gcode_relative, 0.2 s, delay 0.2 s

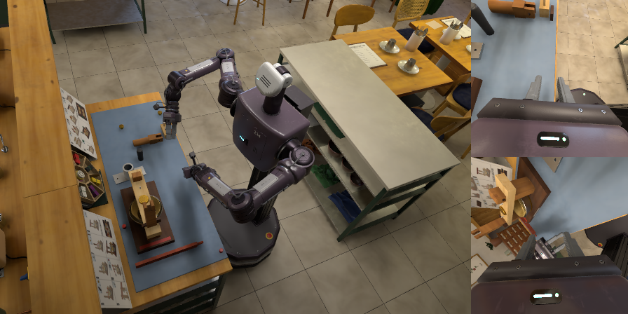R 311 -350 210, 42 58 -70, -64 -35 -68, 56. L 287 -213 87, -19 -68 -71, -96 27 0, 32. Base. Camera 867 584 1490, -46 -41 -79, -77 62 13

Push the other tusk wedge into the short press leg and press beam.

T1 G91 G1 X-0.6 Y0.3 Z0.3
T2 G91 G1 X-0.5 Y0.3 Z0.2
M100 (base) -6.7 -25.6 0.0
